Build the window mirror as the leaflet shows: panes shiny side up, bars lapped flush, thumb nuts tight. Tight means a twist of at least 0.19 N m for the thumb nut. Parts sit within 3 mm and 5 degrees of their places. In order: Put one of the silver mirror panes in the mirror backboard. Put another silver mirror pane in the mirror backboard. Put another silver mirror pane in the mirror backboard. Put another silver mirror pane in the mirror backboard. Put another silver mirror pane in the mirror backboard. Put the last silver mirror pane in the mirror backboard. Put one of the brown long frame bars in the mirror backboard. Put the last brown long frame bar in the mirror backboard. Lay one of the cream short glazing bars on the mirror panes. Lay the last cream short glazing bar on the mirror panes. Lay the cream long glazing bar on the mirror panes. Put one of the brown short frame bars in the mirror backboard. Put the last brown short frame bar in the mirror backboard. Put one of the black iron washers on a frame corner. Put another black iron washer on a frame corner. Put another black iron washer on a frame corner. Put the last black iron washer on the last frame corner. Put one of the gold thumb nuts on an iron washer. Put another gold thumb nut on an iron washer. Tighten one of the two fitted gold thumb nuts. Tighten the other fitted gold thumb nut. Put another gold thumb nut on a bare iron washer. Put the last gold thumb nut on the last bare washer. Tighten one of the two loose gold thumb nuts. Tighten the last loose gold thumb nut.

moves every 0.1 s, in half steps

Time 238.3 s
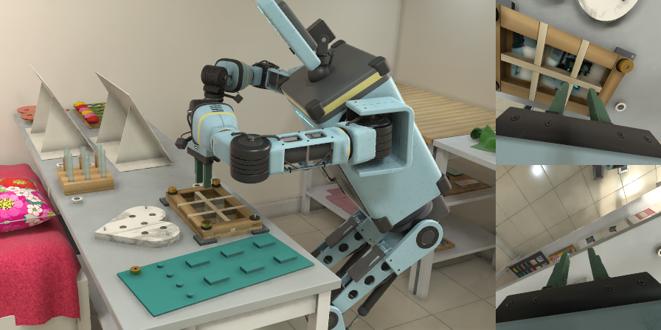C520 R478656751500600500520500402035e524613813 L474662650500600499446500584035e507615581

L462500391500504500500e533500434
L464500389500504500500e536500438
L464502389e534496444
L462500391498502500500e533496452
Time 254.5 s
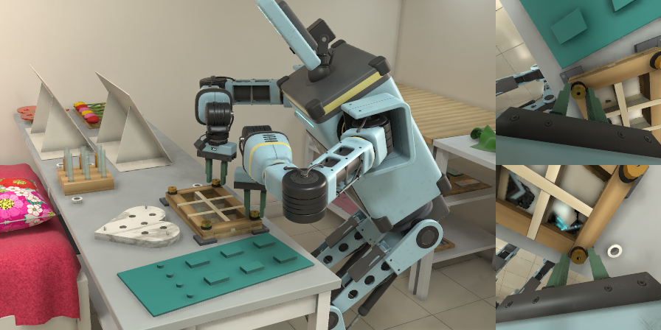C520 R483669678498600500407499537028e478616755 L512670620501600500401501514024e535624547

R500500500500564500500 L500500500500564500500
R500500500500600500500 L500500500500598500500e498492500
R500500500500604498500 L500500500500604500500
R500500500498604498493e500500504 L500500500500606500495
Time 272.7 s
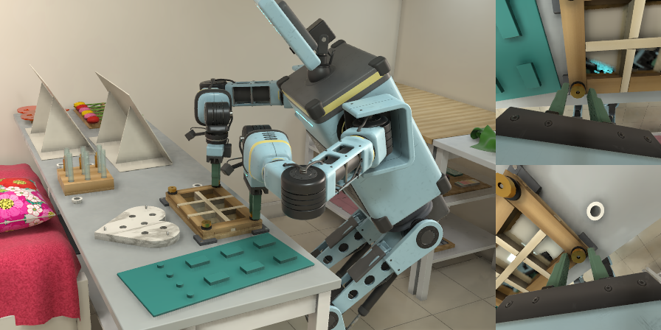C520 R483668678499600500497500600035e478618755 L512670620501600500474501597035e535621547

R500500502502396502500e498486500 L500500500500394500500
R500500500502394502500 L500500500500396500500
R500500498500394500500 L500500500500396500500
R500500500500396500500 L500500500500396500500
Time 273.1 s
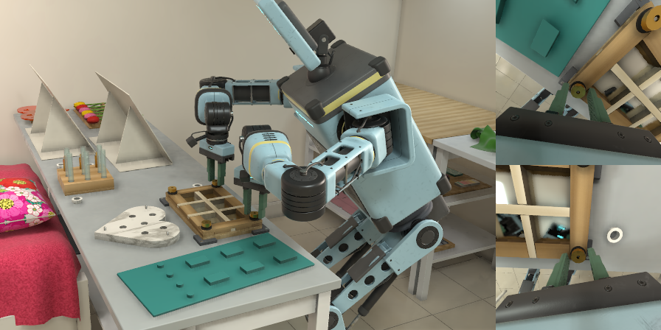C520 R483668678499600500426499567035e478616755 L512670620501600500412501548035e535623547

R500500502502412500465 L500500500500410500465e502500500
R500500500500486500500 L500500500500486500500
R500500498500566500500 L500500500500566500500
R500500500500602500500 L500500500500602500500
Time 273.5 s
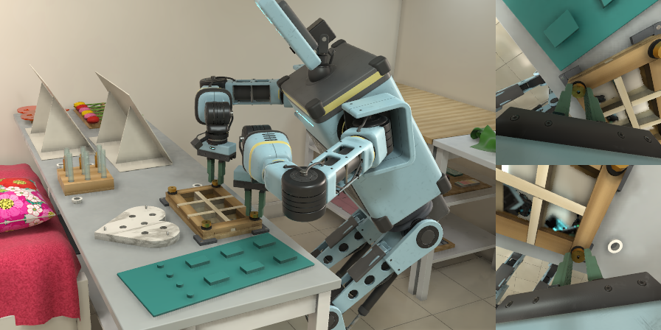C520 R483668678499600501418499558023e478616755 L512670620501600500407501537023e535623547

R500500500498608500500e500502502 L500500500500608500500e500492498
R500500500498608500500 L500500500500608500500
R500500500498610498500 L500500500502610500500
R500500500498610498500 L500500500502610500500
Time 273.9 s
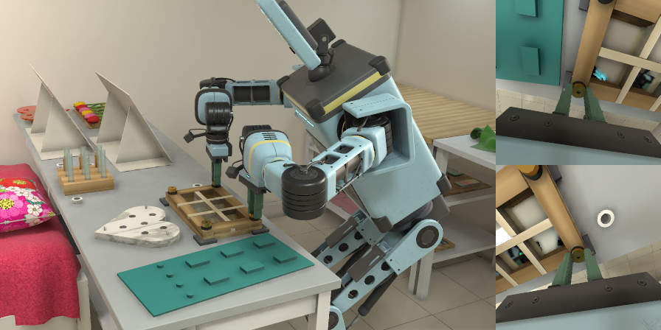C520 R483668678499600500487500599023e478618755 L512670620501600500464500593023e535622547

R500500500498608500500e500502502 L500500500500608500500e498490498
R500500500498608500500 L498500500500608500500
R500500500498608500500 L498500502500608500500
R500500500498608500500 L498500502502608500500
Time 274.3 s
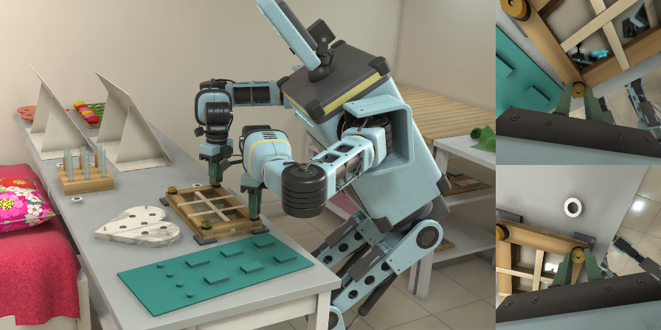C520 R483668678499600500556501583023e478619755 L512670620501600500535500594023e535620547

R500500500498608500500 L500500502502610500500e502494498
R500500500498610500500 L500500502502610500500
R500500500498610500500e500502502 L500500502502608500500
R500500500498608500500 L500500502502608500500
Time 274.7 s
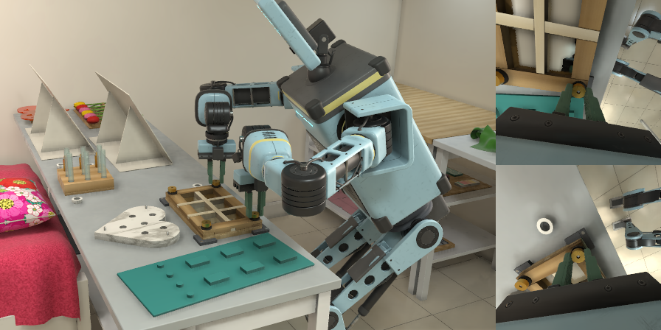C520 R483668678499600499600501504023e478620755 L512670620501600500596499528023e535619547

R500500500498600500500 L500500502500602500500e498492500
R500500500498564500500 L500500502500564500500
hold
hold
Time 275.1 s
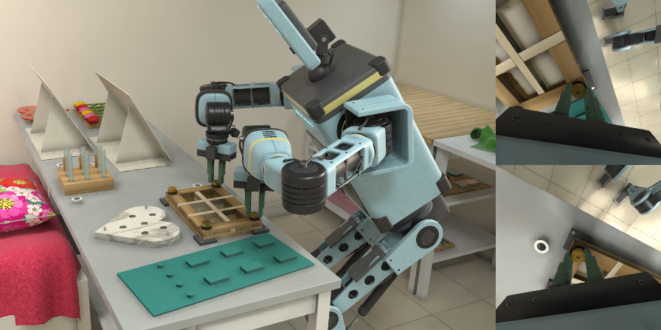C520 R483668678498600499591501458023e478621755 L512670620501600499598499480023e535618547

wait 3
R500502500
hold
hold
R500502500500526500500 L500500502502526500500
R500502500500550500500 L500500502502550500500
R500502500500558498500 L500500502500558500500
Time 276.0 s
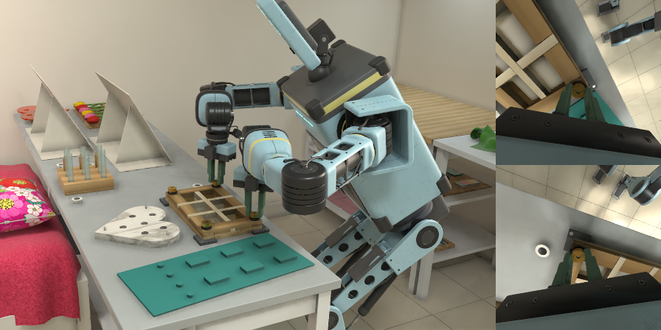C520 R483668678498600499581501442023e478622755 L512670620501600500593499462023e535619547

R500502500498556498500 L500500502500556500500
R500502500498542500500 L500500502500542500500
R500502500500528500500 L500500502500526500500
R500502500500522500500 L500500502500520500500
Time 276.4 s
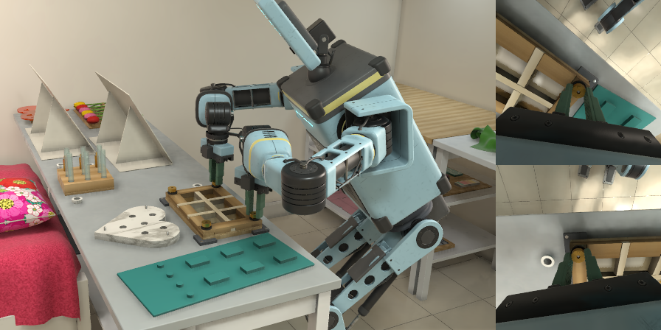C520 R483668678498600499560501420023e478623755 L512670620501600499577499436023e535619547

R500502500500520500500 L500500502500520500500
R500502500500518500500 L500500502500520500500
R500502500500520500500 L500500502500520500500e498490500
R500502500500520500500 L500500502500520500500
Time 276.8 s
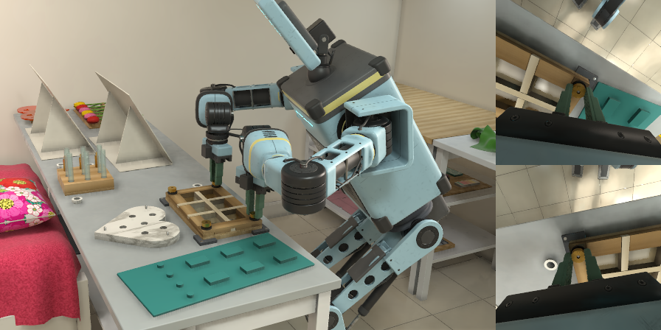C520 R483668678498600500548501412023e478623755 L512670620500600499567499426023e535618547

R500502500500520500500 L500500502500518500500
R500502500500520500500 L500500502500518500500
R500502500498520500500 L500500502500520500500
R500502500498520500500e500496502 L500500502500520500500
